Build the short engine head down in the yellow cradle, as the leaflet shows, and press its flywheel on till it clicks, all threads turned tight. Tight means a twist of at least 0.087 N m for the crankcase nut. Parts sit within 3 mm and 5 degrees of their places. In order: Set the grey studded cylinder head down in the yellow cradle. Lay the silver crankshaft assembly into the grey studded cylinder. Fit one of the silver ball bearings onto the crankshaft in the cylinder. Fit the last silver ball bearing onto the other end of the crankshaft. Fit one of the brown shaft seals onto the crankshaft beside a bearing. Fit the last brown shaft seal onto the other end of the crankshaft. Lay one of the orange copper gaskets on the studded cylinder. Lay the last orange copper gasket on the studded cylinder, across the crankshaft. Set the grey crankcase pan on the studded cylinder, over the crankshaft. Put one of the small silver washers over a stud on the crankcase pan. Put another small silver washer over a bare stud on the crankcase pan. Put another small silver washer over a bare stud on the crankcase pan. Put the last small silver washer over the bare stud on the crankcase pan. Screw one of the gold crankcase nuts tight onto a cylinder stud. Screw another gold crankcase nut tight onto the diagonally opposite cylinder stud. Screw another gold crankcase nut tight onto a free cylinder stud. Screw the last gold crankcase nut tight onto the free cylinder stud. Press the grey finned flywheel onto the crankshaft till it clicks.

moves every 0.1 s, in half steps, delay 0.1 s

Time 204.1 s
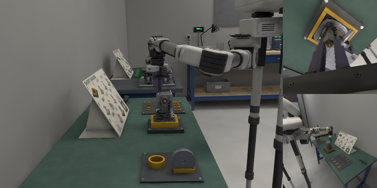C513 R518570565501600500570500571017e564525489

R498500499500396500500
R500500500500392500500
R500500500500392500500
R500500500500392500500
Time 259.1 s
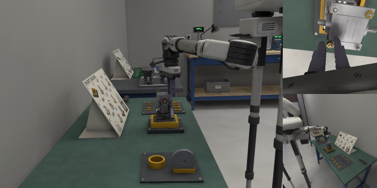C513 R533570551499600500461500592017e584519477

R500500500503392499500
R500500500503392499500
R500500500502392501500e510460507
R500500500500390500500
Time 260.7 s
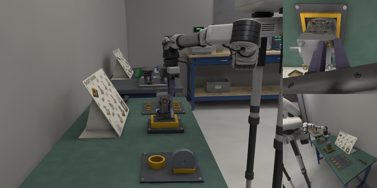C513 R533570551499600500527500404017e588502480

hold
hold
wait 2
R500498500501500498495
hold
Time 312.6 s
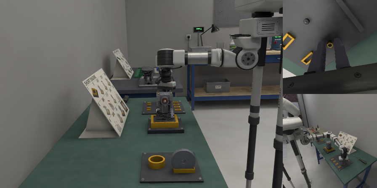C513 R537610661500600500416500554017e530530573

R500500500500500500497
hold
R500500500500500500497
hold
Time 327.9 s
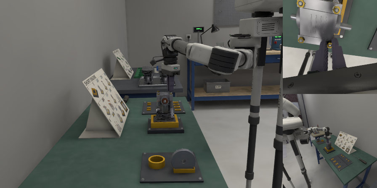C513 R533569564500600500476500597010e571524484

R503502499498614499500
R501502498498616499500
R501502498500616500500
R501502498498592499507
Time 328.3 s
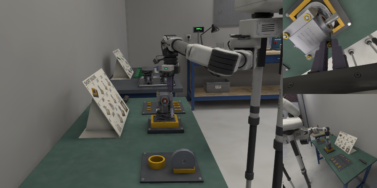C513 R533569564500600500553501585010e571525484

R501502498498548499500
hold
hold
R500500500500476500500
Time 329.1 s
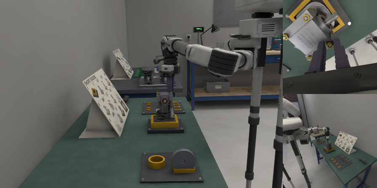C513 R534570564500600500537500593017e571525484

R499500502500386500500
R500502500500384500500
R500500500502384501500
R500500500502384501500
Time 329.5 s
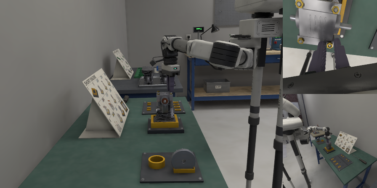C513 R534570564500600499450501587017e573518484

R500500500502386501500
R500500500502386501500
R500498500502386501500
R500500500502384501500
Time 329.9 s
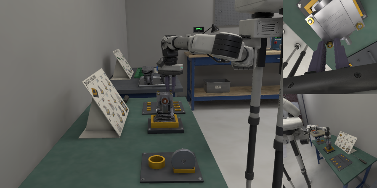C513 R534569564500600499403500524017e575510484

R500500500502384501500
R500500500502386501500
R500498500503386499500e508470506
R500500500503384499500e502492501
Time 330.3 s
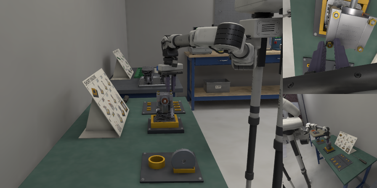C513 R534569564500600500415500447017e577503485

R500500500500384500500
R500502500500386500500e497502501
R500500500500386500500e500500500
R500500500502384501500e501504498
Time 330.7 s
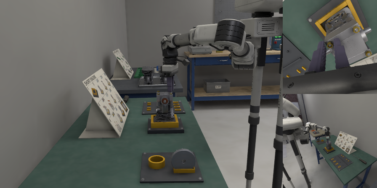C513 R534570564501600500480500402017e577503485

R500500500502384501500e500504500
R500498500500386500500
R500500500500386500500e497504501
R500500500499384502500e498504499
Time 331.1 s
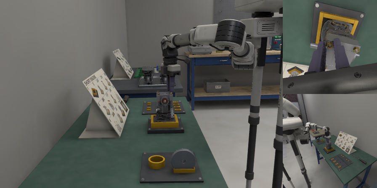C513 R534569564500600500548500412017e577502486

R502500501502384501500
R500500500500410500500e502492501
R500500500500452500500
hold
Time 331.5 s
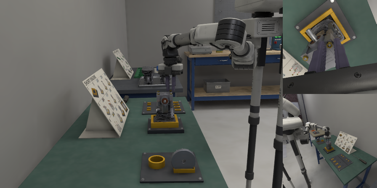C513 R534569564500600500594500465017e577502486

hold
hold
R500500500500500500496
hold
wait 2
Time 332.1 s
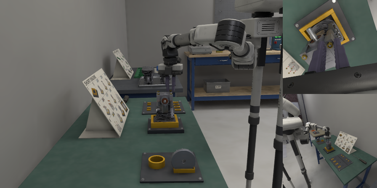C513 R534570564500600500594500466017e577502486

R500500500500500500497
hold
R500500500500500500497
hold
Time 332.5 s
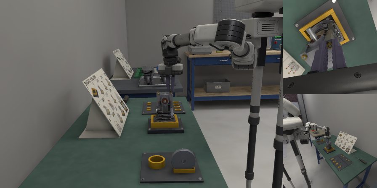C513 R534569564500600500594500466010e577502486

R500500500500508500500
R500500500500546500500
R500500500500586500500
R500500500498610499500
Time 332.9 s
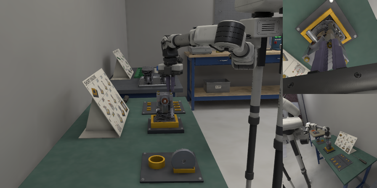C513 R534570564500600500580500440010e576505485

R500500500498614499500e488542492
R500500500500614500500
R500500500500614500500
R500500500500616500500
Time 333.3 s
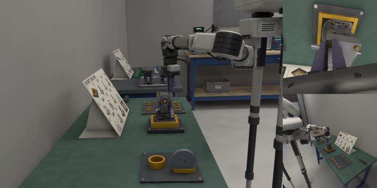C513 R534570564500600500523500403010e575511484

R500500500498616499500
R500500500500616500500e491538499
R500500500500614500500
R500500500500614500500
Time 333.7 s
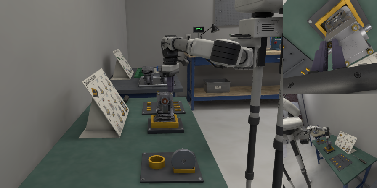C513 R534570564500600500445500417010e573518483

R500500500498614499500
R500500500498616499500
R500500500498616499500e500496500
R500500500500616500500
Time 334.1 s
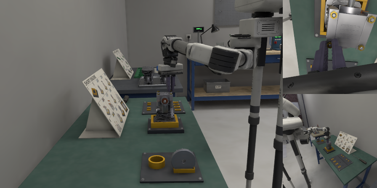C513 R534570564500600499400500492010e572523483

R500500500500614500500
R502500501498614499500e500498500
R502500501498616499500e502482501
R502500501498616499500
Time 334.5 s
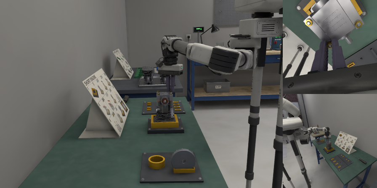C513 R533570564500600500419500558010e572524483

R500500500498616499500
R502500501498614499500e500494500
R502500501498614499500e503486499
R502500501499614497500
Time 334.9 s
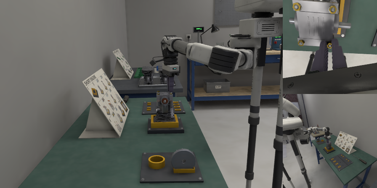C513 R533570564499600499495501600010e572522483

R501500498499616497500
R501500498498616499500
R501500498500608500507
R501500498500570500500
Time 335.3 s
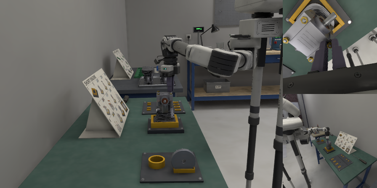C513 R533570564500600500568500573010e571527484

R501500498500528500500
hold
R500500500
hold
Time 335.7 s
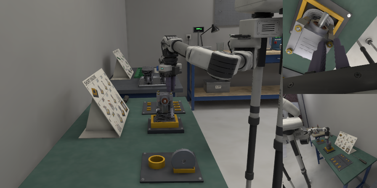C513 R534570564500600500577500564017e571528484

R500500500500492500500
R500500500500456500500
R500500500500414500500
R500500500500390500500
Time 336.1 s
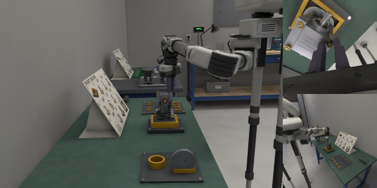C513 R534570564500600500563500578017e571527484

R500500500500386500500
R500500500502386501500
R500500500502384501500
R500500500502384501500
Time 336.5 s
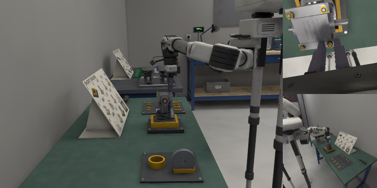C513 R534570564500600499488500599017e572522483

R500500500500386500500
R500500500502386501500
R500500500502384501500
R500500500502384501500
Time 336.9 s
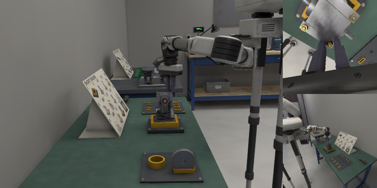C513 R534570564500600499420500560017e574515484

R500500500503386499500
R500500500502386501500
R500500500500386500500
R500498500500384500500
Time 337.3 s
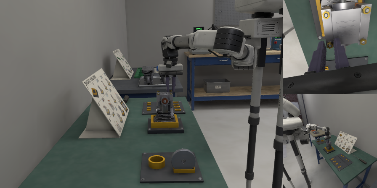C513 R534570564500600500401500484017e576508484

R500500500502384501500e507474505
R500500500502384501500e501498498
R500500500502386501500
R500500500502386501500e502498501
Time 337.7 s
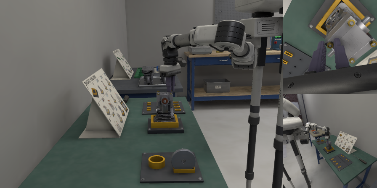C513 R534570564500600500452500412017e577502486

R500500500500386500500e500502500
R500500500500384500500e498504499
R500500500500384500500e497508498
R500500500502386501500
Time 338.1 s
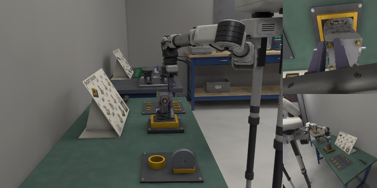C513 R534570564500600500520499402017e577502486

R500500500502386501500e502498501
R500498500500384500500e500500500
R499500502500392500500
R499500502500430500500
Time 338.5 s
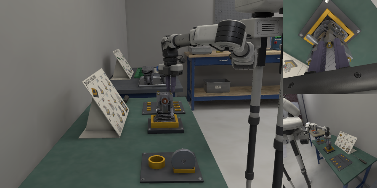C513 R534570564500600500584500446017e577502485

R500500500
R501500498500494500500
hold
R500500500
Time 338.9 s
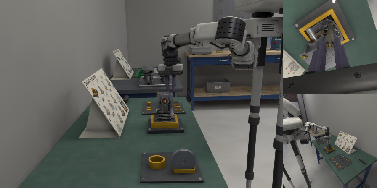C513 R534570564500600500594500466017e577500486

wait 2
R500500500500502500496
hold
R500500500500500500500
hold
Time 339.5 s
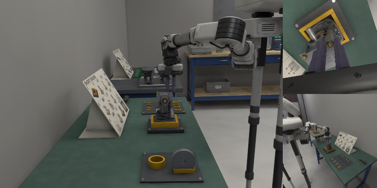C513 R534570564500600500594500465013e577500486

R500500500500500500497
hold
R500500500500500500497
hold
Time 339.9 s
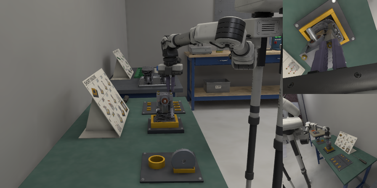C513 R534570564500600500594500465010e577500486

R500500500500508500500
R500500500500544500500
R500500500500586500500e491536492
R500500500500610500500
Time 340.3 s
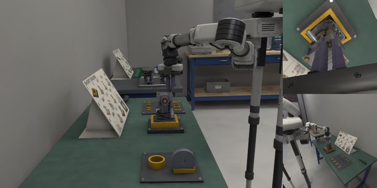C513 R534570564500600500585500448010e577501486

R500500500500614500500
R500500500498614499500
R500500500498616499500e487544494
R500500500500616500500
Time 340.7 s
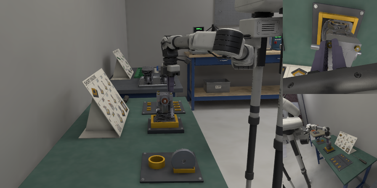C513 R534570564500600499522499403010e575509484

R500500500500614500500
R500502500500614500500
R500502500498616499500
R500502500498616499500
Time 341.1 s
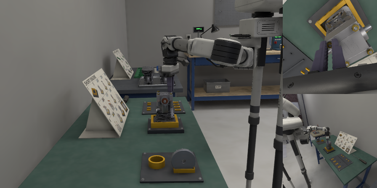C513 R534570564500600500445500416010e573517483

R500502500498614499500
R500502500500614500500
R500502500500614500500
R500502500500616500500e503496499
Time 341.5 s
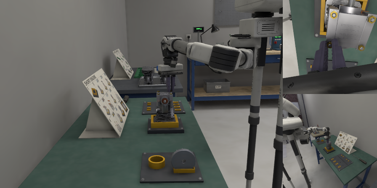C513 R534570564500600500400500492010e572524483

R500502500498616499500
R500502500498616499500
R500502500498614499500e498506499
R500502500500614500500e503492499
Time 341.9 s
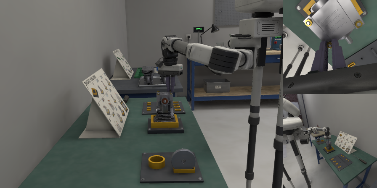C513 R534570564500600500419500559010e572524483

R500502500498614499500
R500502500498616499500
R500502500498616499500e503490499
R500502500500616500500
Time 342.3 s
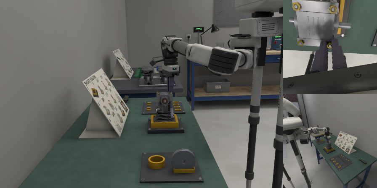C513 R534570564500600500486500599010e571524484

R500502500498614499500
R500502500498614499500
R500502500498608499507
R500502500500572500500
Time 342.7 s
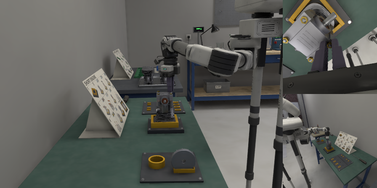C513 R534570564500600500561500579010e571525484

hold
hold
hold
hold
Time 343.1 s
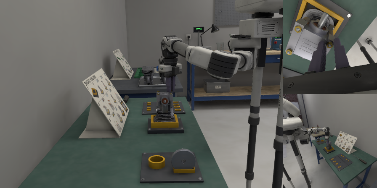C513 R534570564500600500577500564017e571528484

R500500500500494500500
R500500500500458500500
R500500500500418500500
R500498500500396500500
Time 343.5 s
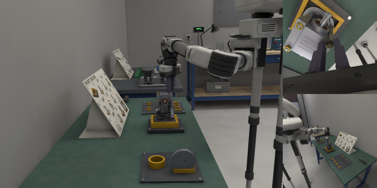C513 R534570564500600500564500577017e571527484

R500498500500392500500
R502500501502392501500
R500500500502390501500
R500500500502390501500
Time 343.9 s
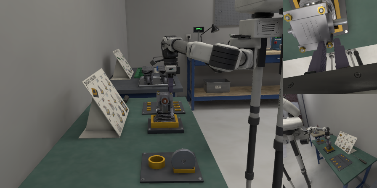C513 R534570564500600500494500600017e572521484

R500500500500392500500
R500500500500392500500
R500498500502392501500
R500498500502392501500
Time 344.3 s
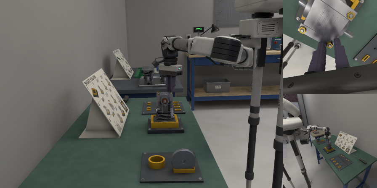C513 R534570564500600499426501568017e573515484

R500500500502392501500
R500500500500390500500
R502500501502390501500
R500500500502392501500
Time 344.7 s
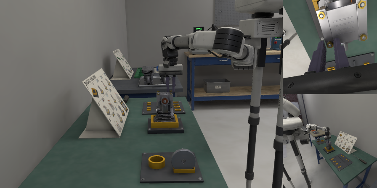C513 R534570564500600499400500498017e575508485

R500500500502392501500
R500500500500392500500e500492500
R500500500502392501500
R500500500502392501500e499504497
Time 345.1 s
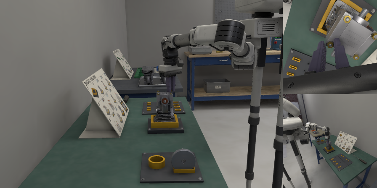C513 R534570564500600499429500430017e577502486

R500500500502390501500e500504500
R501498503500390500500
R500500500500398500500e498504499
R500498500500434500500e495520494
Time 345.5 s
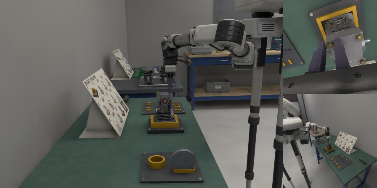C513 R534570564500600499505499400017e577502486

hold
R500500500500496500500
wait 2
R499500497
R499500497500500500495
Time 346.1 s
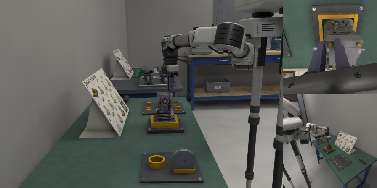C513 R534570564500600500517500401017e576504485

hold
hold
hold
hold
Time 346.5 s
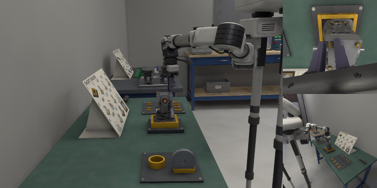C513 R534570564500600500517500401017e576505485

R500500500500500500497
hold
R498500499500500500497
R498500499500508500500
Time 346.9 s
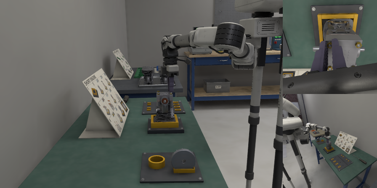C513 R534570564500600500517500401010e576505485

R498500499500544500500
R500500500500586500500
R500500500500610500500
R500500500498616499500
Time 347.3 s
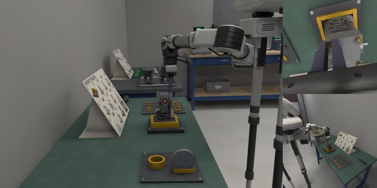C513 R534570564500600500478500402010e575509484

R500500500498616499500
R500500500500616500500
R500500500500616500500
R500500500500616500500
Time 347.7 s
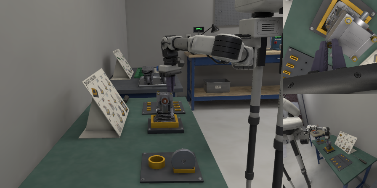C513 R534570564500600500420500440010e574514484

R500500500498616499500
R500500500500616500500e492536502
R500500500500614500500
R502500501500614500500
